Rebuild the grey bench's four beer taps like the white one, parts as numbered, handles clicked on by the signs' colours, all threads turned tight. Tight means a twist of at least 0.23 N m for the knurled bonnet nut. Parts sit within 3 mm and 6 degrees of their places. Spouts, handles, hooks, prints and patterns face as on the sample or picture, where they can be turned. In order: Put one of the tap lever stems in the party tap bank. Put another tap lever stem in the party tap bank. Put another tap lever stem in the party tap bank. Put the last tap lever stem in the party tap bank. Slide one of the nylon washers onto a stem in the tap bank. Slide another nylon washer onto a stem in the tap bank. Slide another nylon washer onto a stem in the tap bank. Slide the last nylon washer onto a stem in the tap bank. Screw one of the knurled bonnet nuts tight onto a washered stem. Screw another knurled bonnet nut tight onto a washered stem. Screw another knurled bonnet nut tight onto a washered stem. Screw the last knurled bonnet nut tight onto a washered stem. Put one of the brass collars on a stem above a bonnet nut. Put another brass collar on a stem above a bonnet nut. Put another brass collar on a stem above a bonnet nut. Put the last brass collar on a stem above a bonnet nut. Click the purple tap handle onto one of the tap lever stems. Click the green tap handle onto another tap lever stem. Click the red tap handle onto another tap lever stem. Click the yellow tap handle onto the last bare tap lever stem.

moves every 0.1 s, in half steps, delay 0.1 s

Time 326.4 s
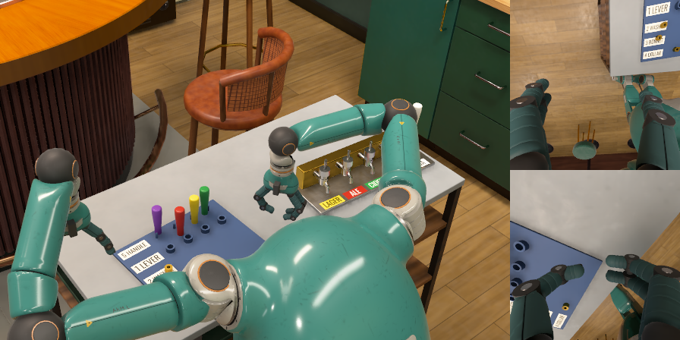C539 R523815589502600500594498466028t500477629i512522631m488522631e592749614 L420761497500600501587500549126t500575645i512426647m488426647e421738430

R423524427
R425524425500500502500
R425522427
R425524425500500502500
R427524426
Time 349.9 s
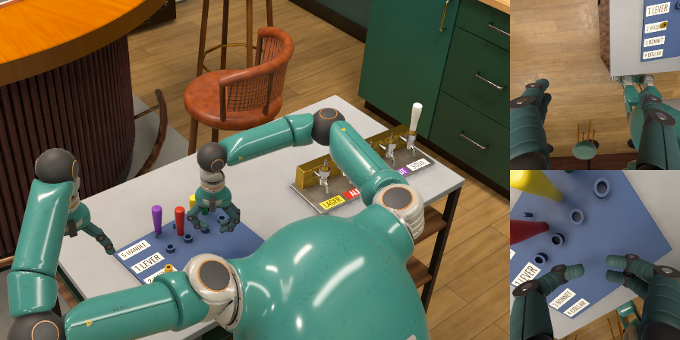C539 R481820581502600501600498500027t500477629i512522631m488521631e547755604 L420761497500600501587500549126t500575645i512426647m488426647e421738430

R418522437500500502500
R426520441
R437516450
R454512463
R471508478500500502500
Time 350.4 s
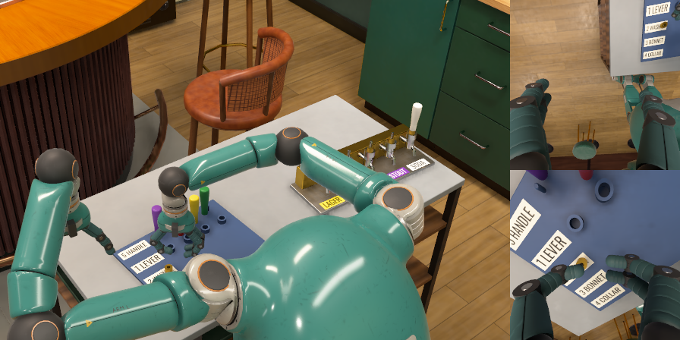C539 R461826565502600501600498500027t500477629i512522631m488521631e528759590 L420761496500600501587500549126t500575645i512426647m488426647e421738430

R485504489
hold
R500500500
hold
R500502500
R498508502498500502500
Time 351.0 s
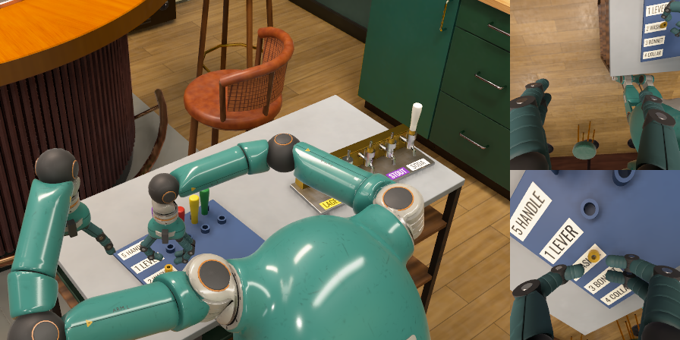C539 R458827563501600502600499500027t500477629i512522631m488521631e527759588 L420761497500600501587500549126t500575645i512426647m488426647e421738430

R498516502
R500526502
R500532500
R500530500
R498526500t500506500i500496500m500496500
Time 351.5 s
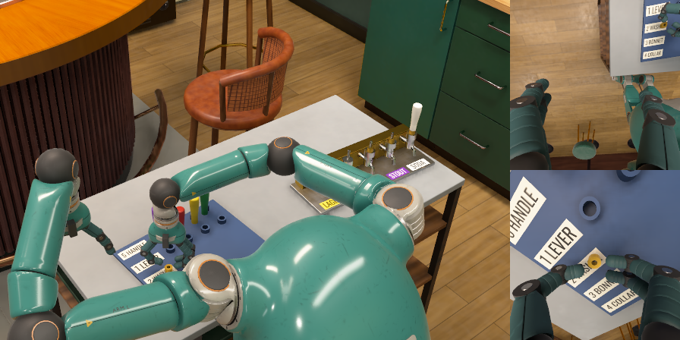C539 R458833564500600501600500500027t500477629i512522631m488521631e527763588 L420761497500600501587500549126t500575645i512426647m488426647e421738430

R500518502i500495500m500495500
R500510502t500506500i500495500m500495500
Ri500495500m500495500
Rt500502500i500495500m500495500
Rt500502500i500495500m500495500
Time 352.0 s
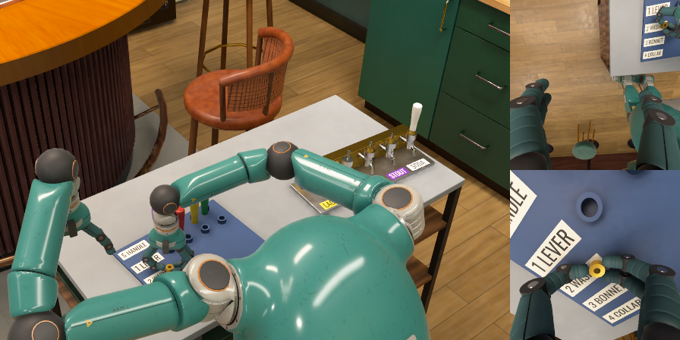C539 R457836564500600501600500500015t500484629i512516631m488516631e527765588 L420761497500600501587500549126t500575645i512426647m488426647e421738430

Rt500497500i500495500m500500499
Rt500500499i500499499m500499499
Rt500502498i500499498m500498498
Rt500504498i500499498m500497499
hold
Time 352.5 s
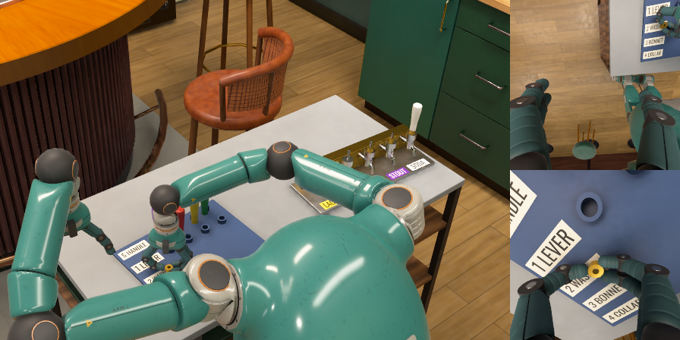C539 R457836564500600501600500500014t500483629i512512630m488514630e527765588 L420761497500600501587500549126t500575645i512426647m488426647e421738430

R500498500i500498500m500496499
R500488500
R502476502t500503499m500496498
R513464509i500498499m500495498
R527456520
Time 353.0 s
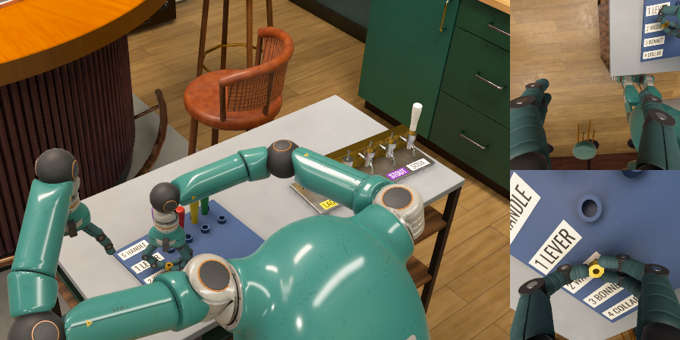C539 R458833564500600501600500500012t500484629i512512630m488514631e527763588 L420761497500600501587499549126t500575645i512426647m488426647e421738430

R551458539
R572466554
R580472561
R582476561500500498500t500504499i500497499
R582480561
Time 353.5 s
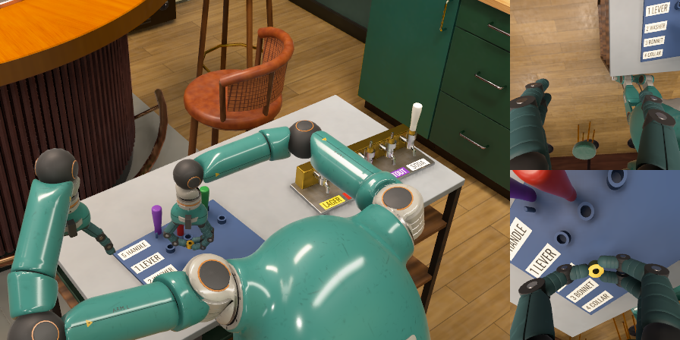C539 R473823575500600501600500500011t500484629i512512630m488513631e542757601 L420761497500600501587499549126t500575645i512426647m488426647e421738430

R582480563e585478541
R582478563500500496500m500495497
R582478563
R582480563t500504498
R582478561
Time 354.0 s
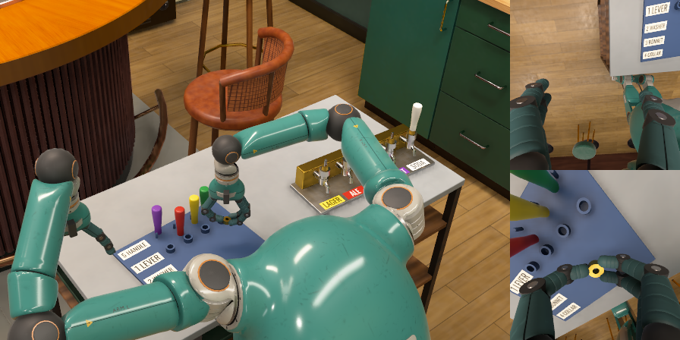C539 R496817592501600501600499500011t500484629i512512631m488513631e566752612 L420761497500600501587499549126t500575645i512426647m488426647e421738430

R582478561500500498500
R582478563500500496500
R582478563
R580478561e580478493
R580478563500500498500
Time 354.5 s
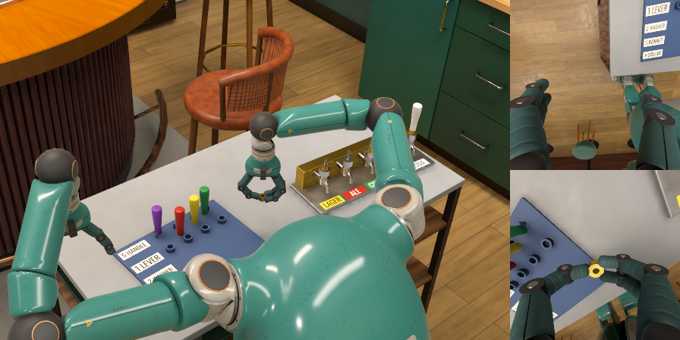C539 R519811609503600500600497500011t500484629i512512631m488513631e591748614 L420761497500600501587499549126t500575645i512426647m488426647e421738430

R582478563
R582480563500500498500
R582478563
R582478561500500498500
R580478561
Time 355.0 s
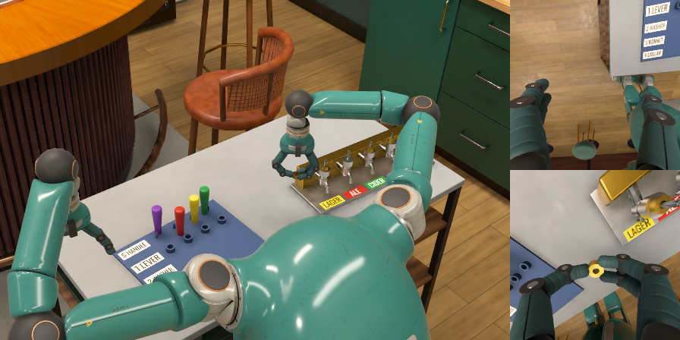C539 R544805627504600500600496500011t500484629i512512631m488513631e615743608 L420761497500600501587499549126t500575645i512426647m488426647e421738430

R582478563502500496500
R582480563e541488477
R582480563m500494496e537484478
R580480561
R572488554
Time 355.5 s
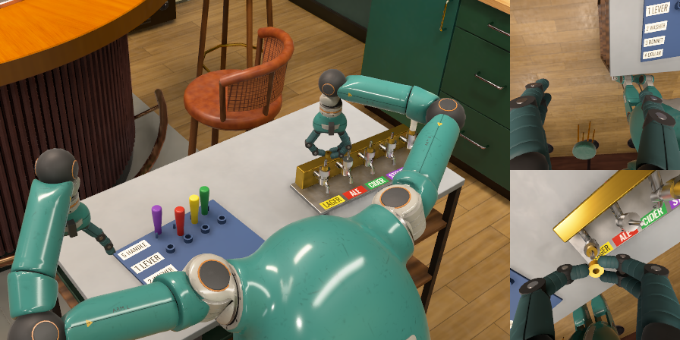C539 R564800642506600500600494500011t500484629i512512630m488513631e625741603 L420761497500600501587499549126t500575645i512426647m488426647e421738430

R561498546
R540510532
R521518517
R508514505
hold
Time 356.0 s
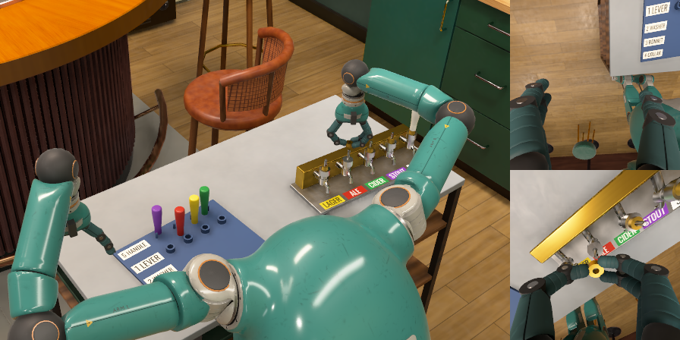C539 R579800653506600500600494500011t500484629i512512630m488513631e629742601 L420761497500600501587499549126t500575645i512426647m488426647e421738430

hold
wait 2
R498504502498500500500
R498508504
R500510504
R500508502
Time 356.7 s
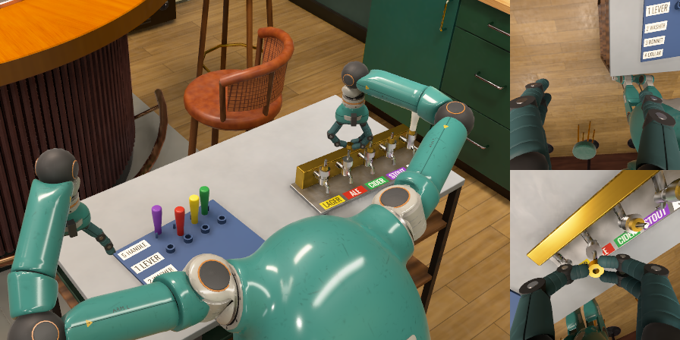C539 R579801653506600499600494500011t500484629i512512630m488513631e629742602 L420761497500600501587500549126t500575645i512426647m488426647e421738430

R500508502
R500510500
R500510500
R500508500
R500508500498500500500
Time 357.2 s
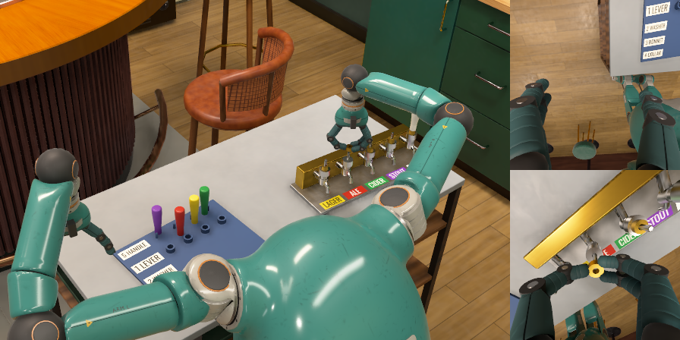C539 R579804654506600499600494500011t500484629i512512630m488513631e628743602 L420761497500600501587500549126t500575645i512426647m488426647e421738430

R500512500
R500518500
R500522500
R500526500
R500526500
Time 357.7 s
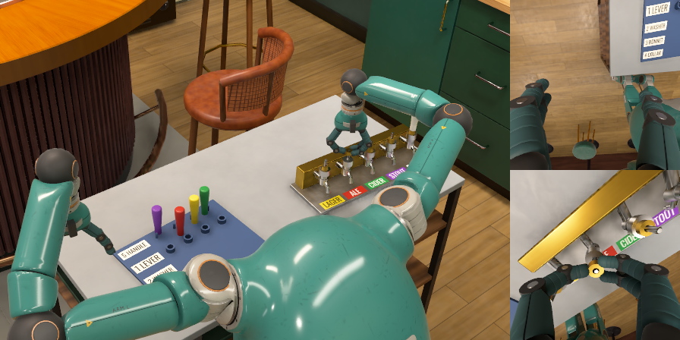C539 R579808654506600498600494500011t500484629i512512630m488513631e628744602 L420761497500600501587500549126t500575645i512426647m488426647e421738430

R500520500
R500512500t500503499i500498499m500495496
R500506500t500501500i500499500m500498499
Rt500499500i500501500m500501500
Rt500498500i500502500m500502500
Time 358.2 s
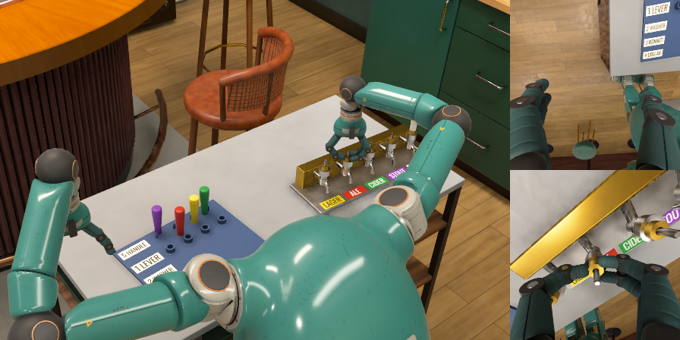C539 R579813654506600498600494500012t500484629i512512631m488513630e628745603 L420761497500600501587500549126t500575645i512426647m488426647e421738430

Rt500497500i500504500m500504500
Rt500496500i500504500
Rt500498500i500504500m500503500
hold
Ri500502500
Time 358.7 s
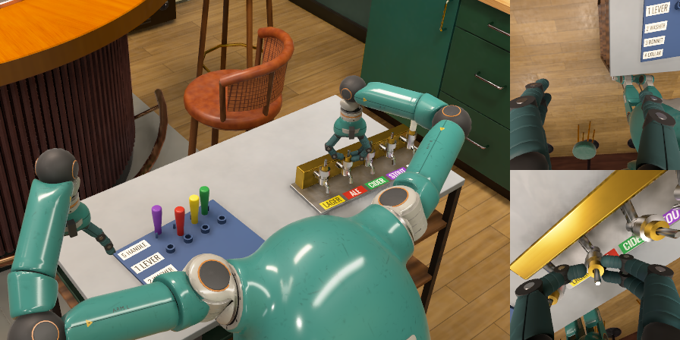C539 R579813654506600498600494500021t500480629i512518631m488518631e628745603 L420761497500600501587500549126t500575645i512426647m488426647e421738430

hold
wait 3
R500482500
R498462500t500497500i500504500m500504500
R494446496t500492500i500508500m500508500
R483442491500498500500t500493500
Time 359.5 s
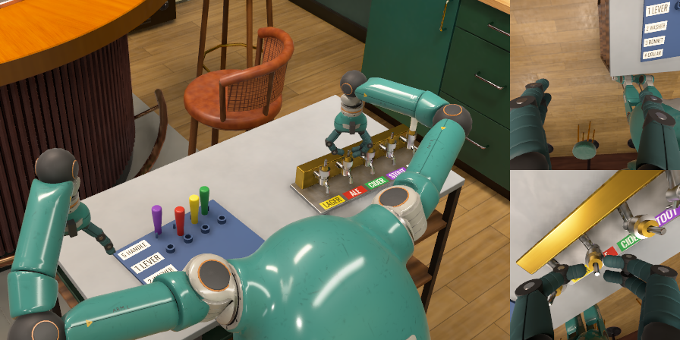C539 R578807654506600498600494500024t500479629i512520631m488520631e628744602 L420761497500600501587500549126t500575645i512426647m488426647e421738430

R455456481500496500500
R426476469500492500500e463492516
R409494460500486500500e457496523
R403504456500480500500e451502523
R403510456500476500500e444508526
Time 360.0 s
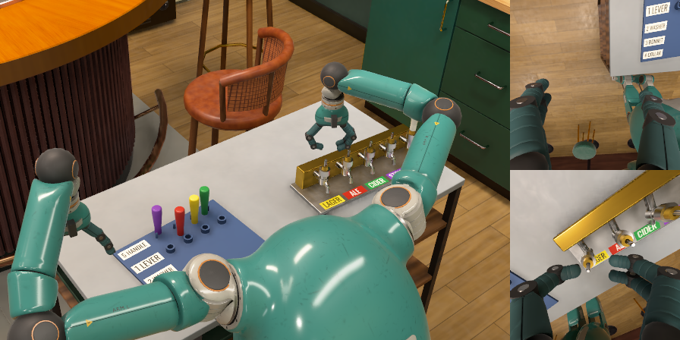C539 R559800645506600499599494511036t500473629i512526631m488526631e619742607 L420761497500600501587500549126t500575645i512426647m488426647e421738430

R403508456500472502500e439506524
R401508456500470502500
R401508456500470502500
R401508456500470502500
R403508456498470502500
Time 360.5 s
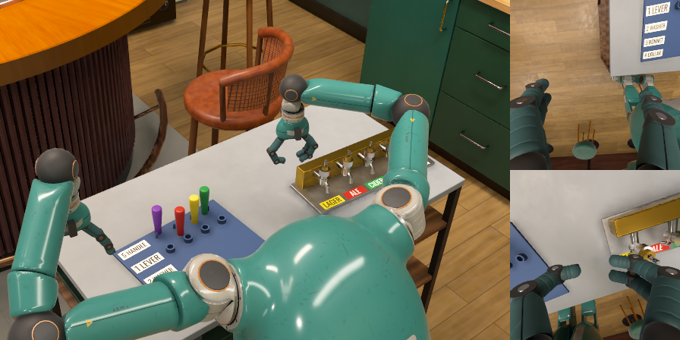C539 R531802633505600501593495538036t500473629i512526631m488526631e600745613 L420761497500600501587500549126t500575645i512426647m488426647e421738430

R403508456498470502500
R403508456500470504500
R403508456500470504500e416502499
R403508456500470502500
R403508458500470502500
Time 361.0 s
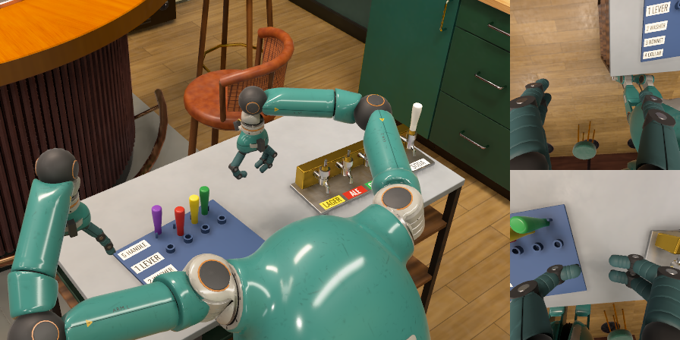C539 R504804621503600502578497563036t500473629i512526631m488526631e577747613 L420761497500600500587500549126t500575645i512426647m488426647e421738430

R403508456498470502500
R403508456498470502500
R403508458500470502500
R403508458500470502500
R403508456500472502500
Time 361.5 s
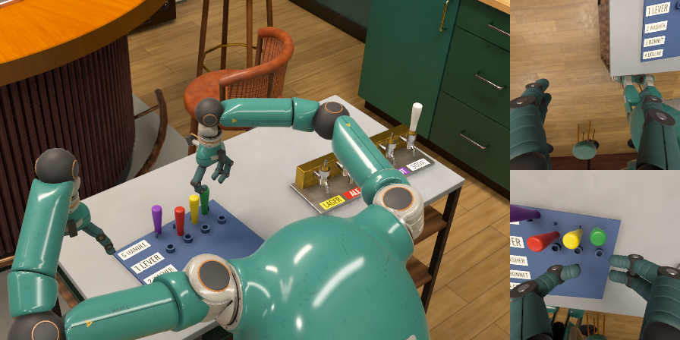C539 R477806610502600501557498582036t500473629i512526631m488526631e551750606 L420761497500600501587500549126t500575645i512426647m488426647e421738430

R403508456500476502500
R405508456500480502500
R413506461500486502500
R426506469500492502500
R444504477
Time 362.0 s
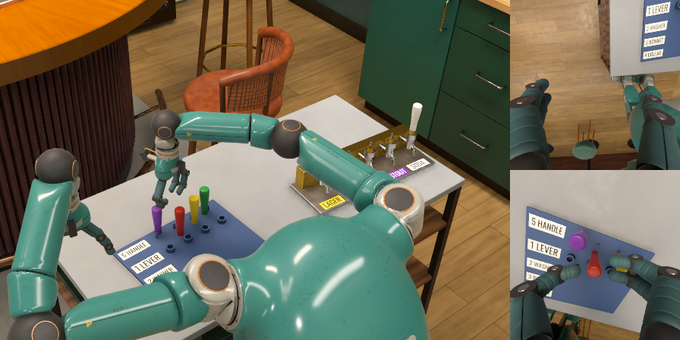C539 R454808600501600501543499590036t500473629i512526631m488526631e530751591 L420761497500600500587500549126t500575645i512426647m488426647e421738430

R465502484
R484500493
hold
hold
hold
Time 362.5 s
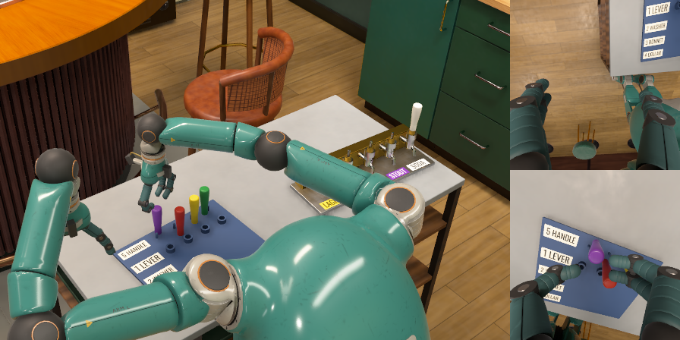C539 R448808597500600501542499591036t500473629i512526631m488526631e521752580 L420761497500600501587500549126t500575645i512426647m488426647e421738430

R498510504
R496520506
R496532504
R498536504502500500500
R500534502
